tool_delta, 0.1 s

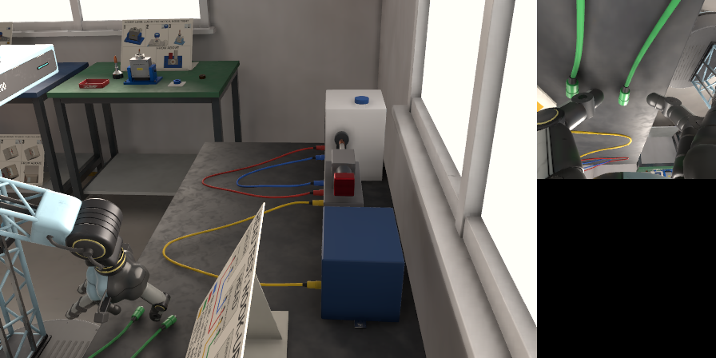R -308 726 888, 3 94 35, -98 -4 17, 64, tips 0 -47 172, 30 125 157, 0 41 171, -30 125 157. Camera 749, -2 43 90, 100 4 0

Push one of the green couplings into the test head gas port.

R503501504499500500491t500506492m500496492r500501500
